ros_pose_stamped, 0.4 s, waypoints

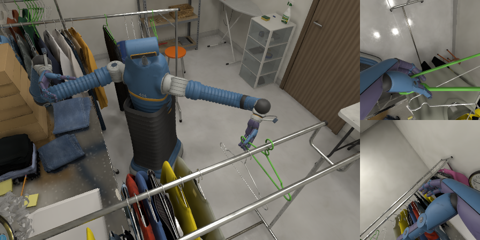R 635 -73 1467, -1 99 -12, 100 0 -4, 116, tips 15 -27 139, 23 111 142, 6 111 142, -11 111 137. L 401 767 1149, 96 -28 -10, 8 -7 99, 22, tips 15 -25 146, 23 -69 142, 5 -55 142, -11 -58 138. Camera 1236 715 2135, -65 -24 -72, -36 93 0
right_pose: {position: {x: 0.6347, y: -0.0734, z: 1.4673}, orientation: {x: -0.536, y: -0.522, z: -0.458, w: 0.480}}
right_gripper: {position: 0.1162}
right_thumb: {thumb_x: 0.0150, thumb_y: -0.0270, thumb_z: 0.1387}
right_index: {index_x: 0.0230, index_y: 0.1107, index_z: 0.1422}
right_middle: {middle_x: 0.0061, middle_y: 0.1109, middle_z: 0.1421}
right_ring: {ring_x: -0.0106, ring_y: 0.1115, ring_z: 0.1375}
left_pose: {position: {x: 0.4009, y: 0.7672, z: 1.1493}, orientation: {x: 0.600, y: 0.433, z: 0.415, w: 0.529}}
left_gripper: {position: 0.0223}
left_thumb: {thumb_x: 0.0146, thumb_y: -0.0246, thumb_z: 0.1458}
left_index: {index_x: 0.0229, index_y: -0.0689, index_z: 0.1421}
left_middle: {middle_x: 0.0053, middle_y: -0.0549, middle_z: 0.1420}
left_ring: {ring_x: -0.0111, ring_y: -0.0580, ring_z: 0.1377}

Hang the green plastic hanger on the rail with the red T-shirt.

right_pose: {position: {x: 0.6347, y: -0.0732, z: 1.4672}, orientation: {x: -0.536, y: -0.522, z: -0.459, w: 0.479}}
left_pose: {position: {x: 0.3913, y: 0.7529, z: 1.1413}, orientation: {x: 0.585, y: 0.456, z: 0.391, w: 0.545}}
left_gripper: {position: 0.0069}
left_thumb: {thumb_x: 0.0166, thumb_y: -0.0500, thumb_z: 0.1428}
left_index: {index_x: 0.0217, index_y: -0.0533, index_z: 0.1387}
left_middle: {middle_x: 0.0053, middle_y: -0.0482, middle_z: 0.1397}
left_ring: {ring_x: -0.0110, ring_y: -0.0556, ring_z: 0.1371}
